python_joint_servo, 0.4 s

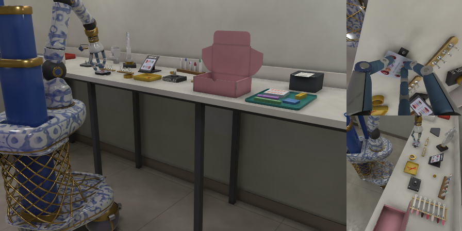R joints 39 11 43 111 -16 51 36, 490 -22 845, 18 -8 -98, 90 -39 20, 19, tips 0 -35 146, 7 4 147, -7 4 147. Torso joints 331. Base. Camera -1297 -922 1153, 92 24 -30, 24 -97 -1
arm.servo_j([0.674, 0.191, 0.748, 1.944, -0.287, 0.894, 0.629])
arm.gripper.move(0.019)
arm.move_thumb(0.000, -0.035, 0.146)
arm.move_index(0.007, 0.004, 0.147)
arm.move_middle(-0.007, 0.004, 0.147)
torso.move(0.331)
base.move(0.000, 0.000, 0.000)

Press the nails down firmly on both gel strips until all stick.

arm.servo_j([0.666, 0.200, 0.745, 1.950, -0.298, 0.881, 0.641])
arm.gripper.move(0.018)
arm.move_thumb(0.000, -0.036, 0.146)
